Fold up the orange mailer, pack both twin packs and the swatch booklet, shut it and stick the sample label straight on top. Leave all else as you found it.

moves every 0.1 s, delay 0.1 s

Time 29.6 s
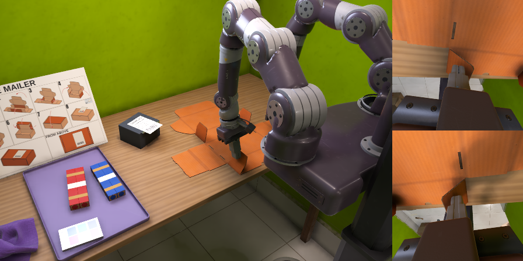C534 R580684510499597475583515554000e591561512 L536685481523597491583486554000e527560474

R490497532506473505500 L448499484
R477500527508467507500 L446503488499500502500
R475500521508466507513 L446503490500500504500
R477500511506466508500 L446504493502500508500
R477501502505466509513 L447507496504499512500
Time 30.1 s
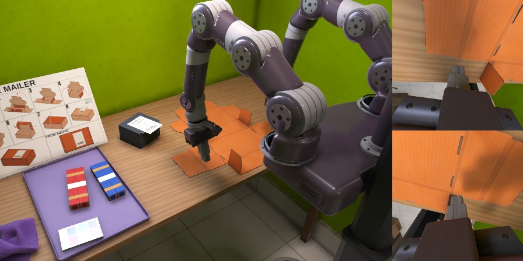C534 R577681526499599486548513587012e593560514 L508683474522597491583486554000e508560463

R476502496504467510500 L446508499505499515500
R475503493503467510512 L449507500505499515500
R475504490503468510500 L469504500503499510500
R473504487503470510515 L490500499
R470506483502473509500 L499498499
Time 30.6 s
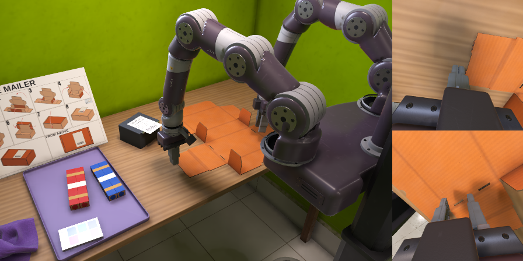C534 R563683525490599491484507598037e588562510 L482687475502600500583499555000e500564458

R467509479501478507512
R466515477500483506500
R469520478500488505500
R482519486500494504500
R495514495
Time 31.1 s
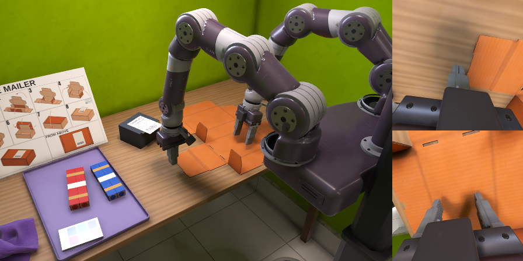C534 R544690515483598488446500584064e579572502 L482687475501600500583500555000e500564458

R501511500
R501509500
R501508500
hold
hold
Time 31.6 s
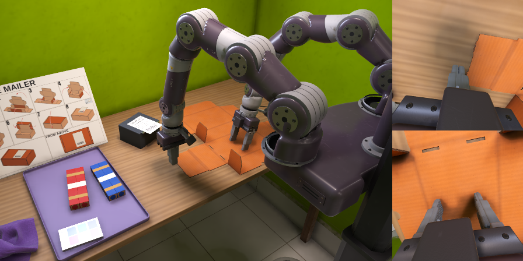C534 R542694514481597488445499584063e578576502 L482687474500600500583500555000e500564458

hold
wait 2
L501500501
L501500502
L501500502
hold
